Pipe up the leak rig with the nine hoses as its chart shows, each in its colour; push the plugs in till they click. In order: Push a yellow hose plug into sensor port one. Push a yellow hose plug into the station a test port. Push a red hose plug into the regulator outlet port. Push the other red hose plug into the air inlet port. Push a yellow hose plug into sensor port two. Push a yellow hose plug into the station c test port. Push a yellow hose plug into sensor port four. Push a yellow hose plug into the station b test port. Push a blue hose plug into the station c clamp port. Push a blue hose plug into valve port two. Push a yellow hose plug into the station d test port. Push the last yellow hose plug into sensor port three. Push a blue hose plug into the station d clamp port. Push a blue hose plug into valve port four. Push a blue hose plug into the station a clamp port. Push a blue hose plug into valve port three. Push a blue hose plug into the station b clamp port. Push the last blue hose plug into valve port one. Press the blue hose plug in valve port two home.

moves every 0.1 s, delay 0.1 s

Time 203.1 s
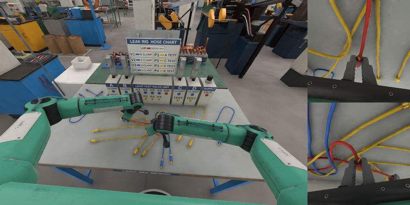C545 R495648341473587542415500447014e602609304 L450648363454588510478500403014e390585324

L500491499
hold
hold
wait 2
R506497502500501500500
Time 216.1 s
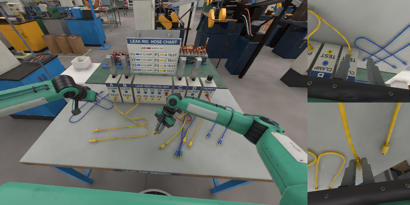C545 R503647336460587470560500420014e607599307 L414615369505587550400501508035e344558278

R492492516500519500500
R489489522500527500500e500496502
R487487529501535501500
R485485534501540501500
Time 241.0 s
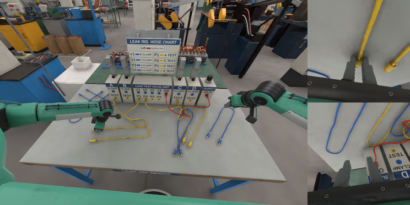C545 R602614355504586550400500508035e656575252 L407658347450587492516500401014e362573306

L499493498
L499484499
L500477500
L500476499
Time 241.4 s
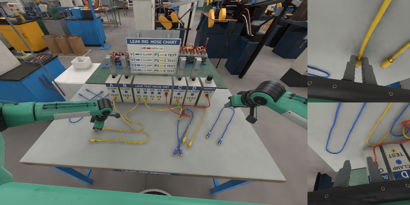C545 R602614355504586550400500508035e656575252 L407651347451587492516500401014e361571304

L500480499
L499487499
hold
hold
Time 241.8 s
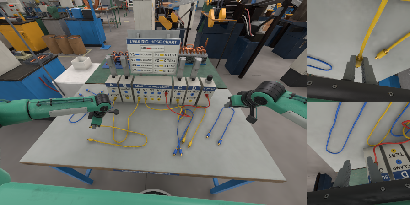C545 R602614355504586550400500508035e656575252 L407647347451587492516500401014e360569304

L500499499
hold
hold
L505498502500504500500
L512496506500507500500e509497511
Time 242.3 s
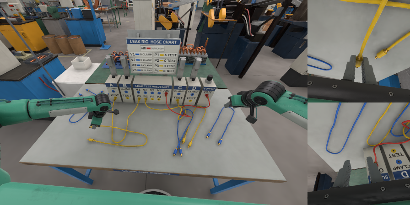C545 R602614355504586550400500508035e656575252 L407647347451587492515500401014e360569304

L523494511500512500500e516497518
L532491515500517500500e520496522
L541490519500522500500
L547488522501525500500
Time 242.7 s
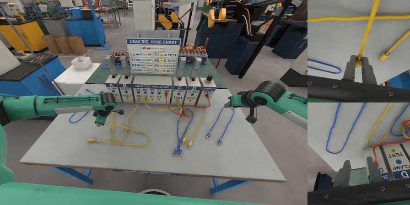C545 R602614355504586550400500508035e656575252 L418644352450586502495499400014e368567312

L550487523501527500500
L551487523500527499500e533493526
L551488523500527499500e533492524
L551487524500527499500e533491522
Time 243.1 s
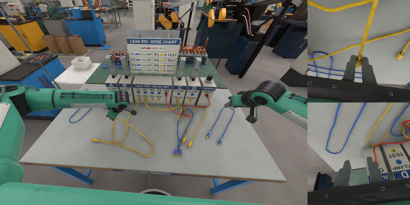C545 R602614355504586550400500508035e656575252 L442638363455586523454499411014e381565323

L551488523500527499500e531493519
L551487523501527500500e532492518
L551488522501527500500e531491516
L551488522500527499500
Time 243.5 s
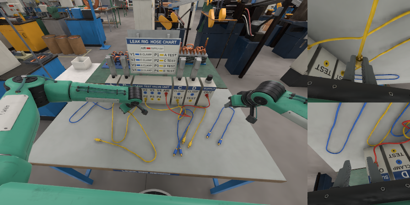C545 R602614355504586550400500508035e656575252 L461634372465586537427499432014e394561330

L552488522500527499500
L552491521500527499500e529496511
L551496521500527499500e529496510
L549503520500526499500
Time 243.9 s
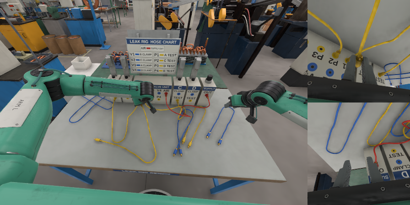C545 R602614355504586550400500508035e655575252 L485630382484587547405499470014e407559335

L545513519500524499500
L541521517500521499500
L532527515501517499500e523516504
L524529514501513499500
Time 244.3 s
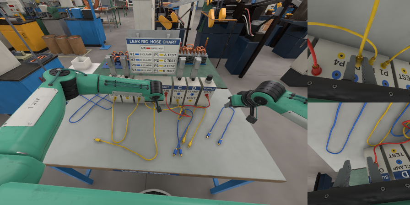C545 R602614355504586550400500508035e655575252 L502636389498587549400499497014e418564337

L514524512500508499500
L506518511500504499500
L501511509
L500507506
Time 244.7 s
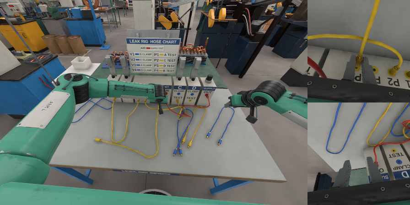C545 R602614355504586550400500508035e655575252 L507646394504587550400500508014e422569337

L499502504
L499500502
hold
hold
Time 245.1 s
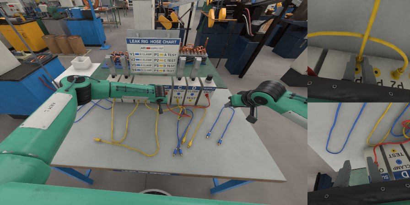C545 R602614355504586550400500508035e655575252 L507647396504587550400500508014e423569337

hold
hold
hold
L498499499
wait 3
L499497502499500500500
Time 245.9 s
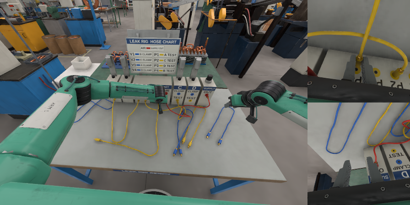C545 R602614355504586550400500508035e655575252 L507647396504587550400500508014e422569337

L500497505
L500497507
L500498506
L499498508
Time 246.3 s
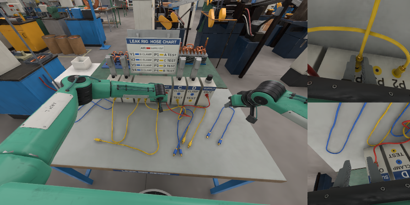C545 R602614355504586550400500508035e655575252 L507646399504587549400500508014e424569338

L500499510
L500499512e509499501
L500499512
L500499511501500500500
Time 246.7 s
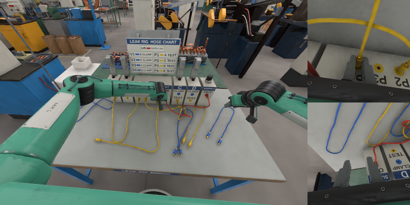C545 R602614355504586550400500508035e655575253 L508647403504588548400500508014e426569338

L500499507
L499498502
L499498497
L499498496
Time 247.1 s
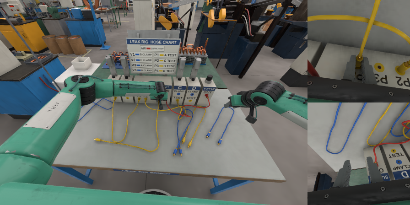C545 R602614355504587550400500508035e655575252 L508647402503587548400500507014e426569338

hold
hold
hold
L499498498
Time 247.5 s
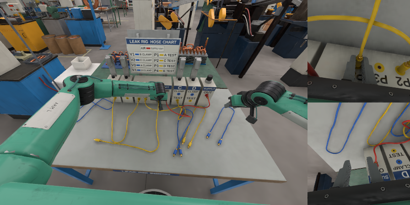C545 R602614354504586550400500508035e655575252 L508647402503587549400500508014e425569337

L499499499500500500517
hold
L499499499
hold
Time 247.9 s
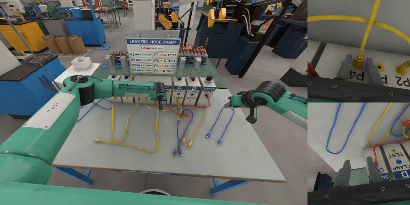C545 R602614355504586550400500508035e655575252 L508647402503587549400500508031e425569338

L499498499
L499493496
L498486491500500500503
L493476485500498500500
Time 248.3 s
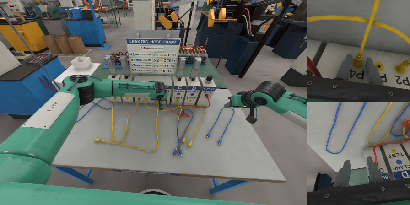C545 R602614355504586550400500508035e655575252 L507644401503587549400499508032e424568338

L487468480500495500500e486482500
L477466474500490500500e478479498
L469469468500485500500e474481496
L459480464500481501500e471487494
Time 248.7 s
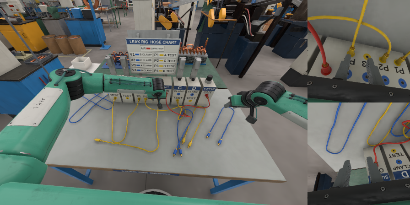C545 R602614355504586550400500508035e655575252 L498630389496587549400500491034e415560337

L453490463500478501500e471492493
L449500461500476500500e469499491
L448506460500475500500e470504490
L447509459499475501500
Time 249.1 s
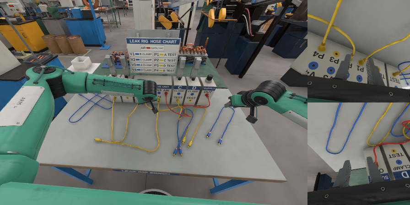C545 R602614355503586550400500508035e655575252 L480630375482587546407500463034e402558333

L447510458499475501500
L448510457500474501500
L448510457500474501500e469510484
L448511457500475500500e467508481
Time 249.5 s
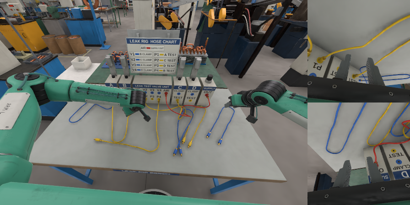C545 R602614355504586550400500508035e656575252 L459634358466587537426500433034e388562327

L448511457500475500500e467508479
L448511457499475501500e465511476
L449510458499475501500e466509474
L452511461500477501500
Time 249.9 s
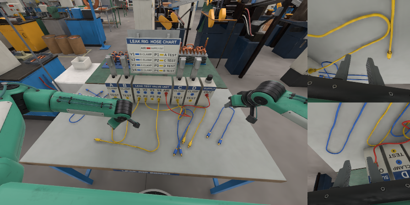C545 R602614355504586550400500508035e656575252 L438638342456587523454500411034e374565317

L456514465500479501500
L465515474500484500500
L473514482500489500500
L483512491
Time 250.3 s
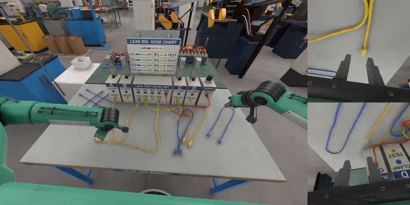C545 R602614355504586550400500508035e656575253 L423645331452587512476500403034e363569307

L490508497499498501500
L496504499
L499501499
hold
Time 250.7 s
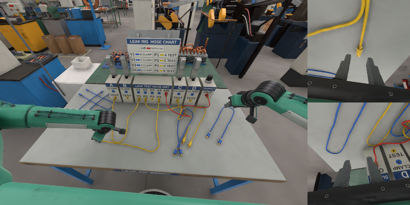C545 R602614355504586550400500508035e656575253 L420647330451586511477499403034e362570306

hold
hold
hold
L501500500
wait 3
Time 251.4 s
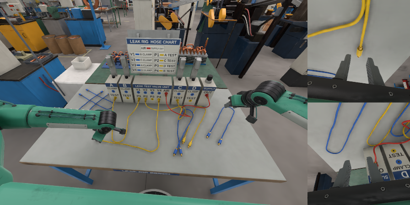C545 R602614355504586550400500508035e656575253 L421647330451586511477499403034e362570306

L498504499501499499500
L495509499501498499500
L492515499501498500500e499504498
L490518500501498500500e499503498
L491517501
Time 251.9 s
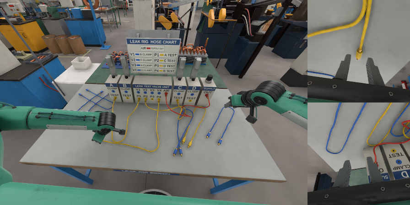C545 R602614355504586550400500508035e656575253 L419652330451586511480500402034e361571305

L492514501
L494509500
L496505500
hold
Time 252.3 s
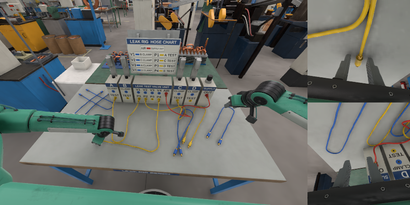C545 R602614355504586550400500508035e656575253 L416657331451587510480501402034e360573303

hold
L500500499500500500466
hold
hold
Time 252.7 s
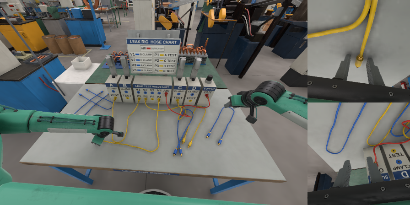C545 R602614355504586550400500508035e656575253 L416658331451586510480501402016e360573304

hold
L499499499
L499494499
L499488499
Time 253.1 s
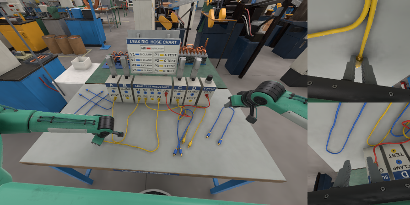C545 R602614355504586550400500508035e656575252 L416656331451587510480501402014e360573303

L500481499
L500476499
L500478499
L499484499
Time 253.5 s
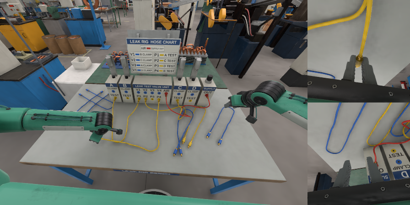C545 R602614355504586550400500508035e656575253 L416649331451587510480501402014e358569302

L499491499
hold
hold
hold
L502498505500504500500e502496504
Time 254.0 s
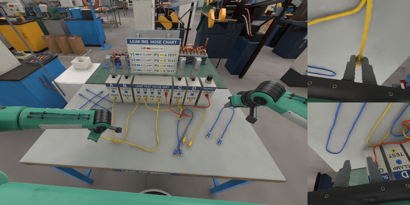C545 R602614355504586550400500508035e656575253 L415647331451587510481501402014e358569301

L506495513500508500500e505494508
L511492524500515500500e508493511
L514490532500521500500e508492511
L518487541500526500500e510489513
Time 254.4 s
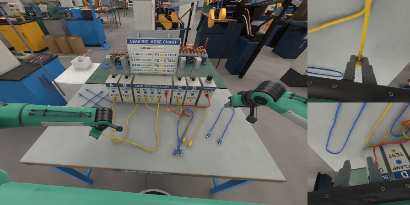C545 R602614355504586550400500508035e656575253 L419645338453586517466500406014e361566305

L521486547500530499500e511487513
L524485550501532499500
L524485550501532499500
L524485549501532500500
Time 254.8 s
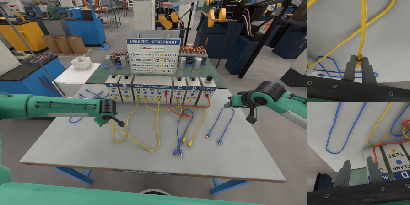C545 R602614355504586550400500508035e656575252 L428639358464587535430500429014e365561310

L524485549501532500500e508488509
L524489548501532499500e510489510
L524494547500531499500e510493510
L523504544500530499500e513499512
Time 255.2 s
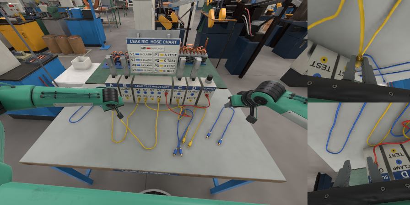C545 R602614355504586550400500508035e656575252 L438634378483586547406500467014e369557314

L521513541501527499500
L516521534501521499500
L512524526501515499500
L507521519500509500500
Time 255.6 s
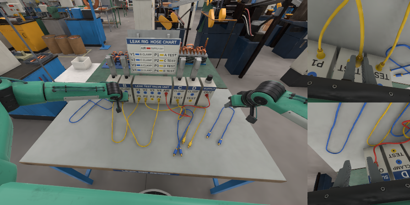C545 R602614355504586550400500508035e656575252 L446640394501587550400500501014e374560318

L504516514500505500500
L501510509
L500505506
L500501503
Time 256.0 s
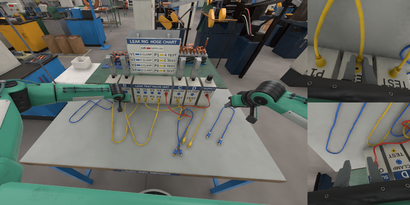C545 R602614355504586550400500508035e656575252 L448646400504586550400500508014e378563320

L500500502
hold
hold
hold
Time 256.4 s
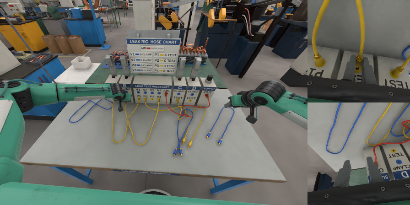C545 R602614355504586550400500508035e656575252 L448647401504586550400500508014e378563321

L498499501
L498499503500499500500
L499499504
L500499505e507498505
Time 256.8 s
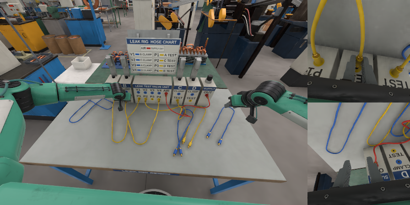C545 R602614355504586550400500508035e656575252 L448647403503587550400500507014e379563321

L500499507
L500499510
L500499511
L500499512
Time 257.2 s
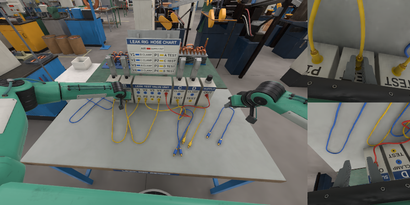C545 R602614355504586550400500508035e656575253 L448647406503587549400500507014e381563323

L500499511
L500499507
L499499501
L499499497
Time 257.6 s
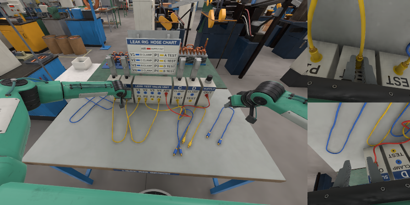C545 R602614355504586550400500508035e656575253 L448647407503587549400500507014e382563324

L499499496
hold
hold
L500499498
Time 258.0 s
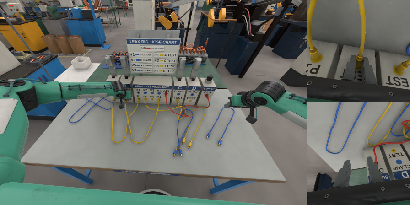C545 R602614354504586550400500508035e656575252 L448647406503586550400500507014e381563322

L500499499500500500517
hold
hold
hold
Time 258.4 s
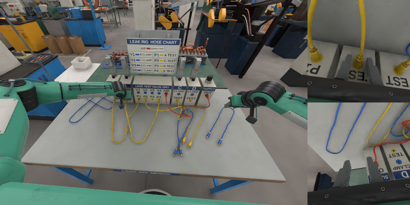C545 R602614355504586550400500508035e656575252 L448647407503586550400500507031e381563323

R499500499
R494501497500495500500 L499494496
R488503495500489500500 L498486491500500500504
R479506491500479499500e499501500 L494475485e487486492
R469510486500471499500 L489468479e481482487
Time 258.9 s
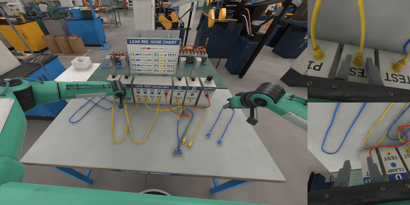C545 R598616353496587550400500492035e656575251 L447642403503586550400500507035e378560321

R461513482500462500500e500501498 L481463472e473481479
R456516480500457500500e499506501 L474463467e466482472
R455516479500455500500 L466467464e462485464
R454516478500454500500 L461471463500501500500e461489458
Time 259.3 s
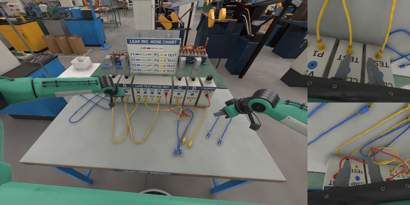C545 R580623346469587539421500438035e656576251 L437627391503586550400500507035e364553309

R455517477500454500500 L458475461e461492453
R456518476500453500500 L458479460
R457515476500453500500 L462480464
R458517475500454500500 L467485469
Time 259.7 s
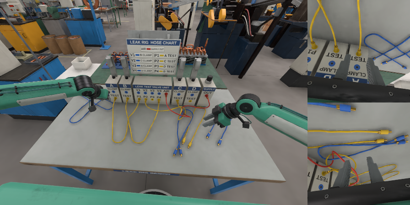C545 R562631336451587512477500403035e651584260 L421619376504586551400500508035e349552289

R460517476500454500500 L476488478
R461517476500454500500 L484492485
R461517476500454500500 L493496493
R463517476500455499500 L498498497
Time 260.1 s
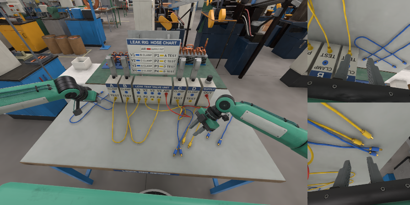C545 R546638327454586479542500409035e641594276 L413615369504586550400500507035e344552279

R466518477500458499500 L500499499500501500500
R470518478500463500500
R476518481500472500500
R483516485500481500500e480509518
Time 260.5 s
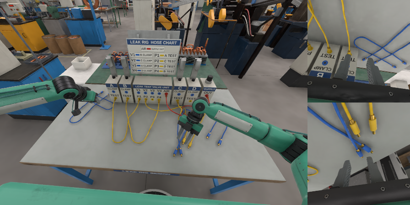C545 R533645318471587459582500443035e627601289 L413615369504586550400500508035e344553279

R490513490500490500500
R496509494
R500504496
hold
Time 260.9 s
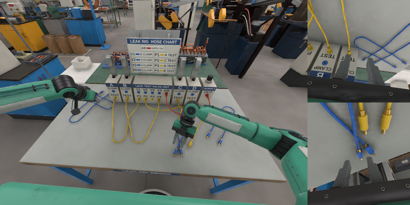C545 R530649315475586456587499450035e624602292 L413614369504586550400500508035e344552278

hold
hold
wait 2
R502500499 Le501496502
R503500499
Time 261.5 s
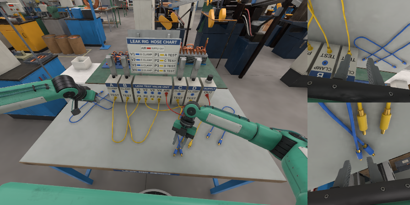C545 R530649315475586456587500450035e625602292 L413614369504586550400500508035e344552279

L502498499
hold
hold
R500500498500500500493
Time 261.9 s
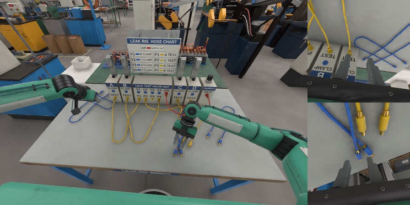C545 R531649315475586456587500450035e625602291 L414614369504586550400500508035e344551279

R497502495
R493505490500499500500
R490511486
R489515484500499501500
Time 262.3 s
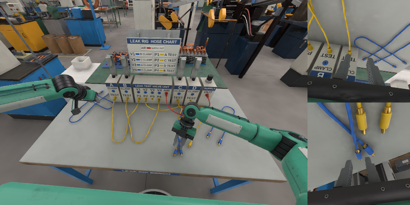C545 R529650313476586456587499451028e624604291 L414614369504586550400500508035e344551279

R491517485
R494515489
R497511493
R499507496
